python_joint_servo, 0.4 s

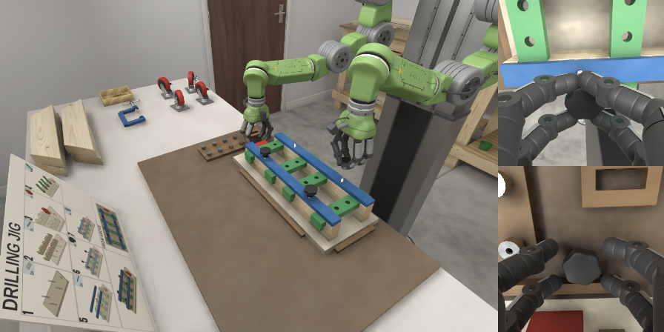R joints 8 -17 77 33 143 114 -46, 498 -258 898, 0 1 -100, -100 0 0, 36, tips 18 -26 147, 18 26 147, -18 26 147, -18 -26 147. L joints -9 -28 93 47 59 -146 154, 462 137 1026, 0 0 -100, -7 -100 0, 0, tips 21 4 142, 18 -9 144, -18 -10 145, -18 16 146. Torso joints 797. Base. Camera 997 521 1481, -40 -68 -61, -85 52 -1
right.servo_j([0.146, -0.293, 1.343, 0.575, 2.490, 1.992, -0.798])
right.gripper.move(0.036)
right.move_thumb(0.018, -0.026, 0.147)
right.move_index(0.018, 0.026, 0.147)
right.move_middle(-0.018, 0.026, 0.147)
right.move_ring(-0.018, -0.026, 0.147)
left.servo_j([-0.160, -0.491, 1.626, 0.823, 1.027, -2.557, 2.686])
left.gripper.move(0.000)
left.move_thumb(0.021, 0.004, 0.142)
left.move_index(0.018, -0.009, 0.144)
left.move_middle(-0.018, -0.010, 0.145)
left.move_ring(-0.018, 0.016, 0.146)
torso.move(0.797)
base.move(0.000, 0.000, 0.000)

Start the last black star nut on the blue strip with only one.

right.servo_j([0.147, -0.297, 1.345, 0.578, 2.490, 1.990, -0.798])
right.move_thumb(0.018, -0.027, 0.147)
left.servo_j([-0.160, -0.487, 1.613, 0.828, 1.019, -2.548, 2.679])
left.move_thumb(0.018, 0.000, 0.140)
left.move_index(0.018, 0.006, 0.137)
left.move_middle(-0.018, 0.007, 0.136)
left.move_ring(-0.018, -0.007, 0.136)
